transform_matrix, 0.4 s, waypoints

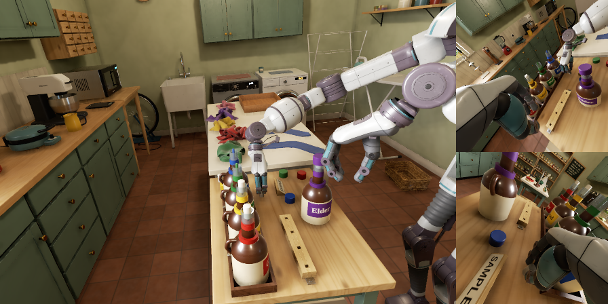R 771 -185 11, 0 0 -100, 17 98 0, 12, tips 22 40 153, 33 72 154, 9 73 154. L 620 250 317, 0 0 -100, -87 50 0, 23, tips 21 -36 153, 34 -79 154, 9 -80 154. Camera 925 804 664, -2 -91 -42, -100 6 -8
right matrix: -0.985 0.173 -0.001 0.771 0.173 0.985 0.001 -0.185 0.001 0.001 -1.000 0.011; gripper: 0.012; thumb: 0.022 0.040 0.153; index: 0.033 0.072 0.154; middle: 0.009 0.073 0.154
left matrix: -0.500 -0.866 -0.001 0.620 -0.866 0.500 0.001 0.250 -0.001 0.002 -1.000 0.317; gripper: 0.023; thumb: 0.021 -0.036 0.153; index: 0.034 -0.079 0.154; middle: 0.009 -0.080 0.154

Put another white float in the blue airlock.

right matrix: -0.982 0.190 -0.001 0.772 0.190 0.982 0.001 -0.185 0.001 0.001 -1.000 0.069; gripper: 0.000; thumb: 0.022 0.044 0.153; index: 0.033 0.070 0.154; middle: 0.009 0.070 0.153
left matrix: -0.500 -0.866 -0.001 0.620 -0.866 0.500 0.001 0.251 0.000 0.002 -1.000 0.317; index: 0.034 -0.079 0.155
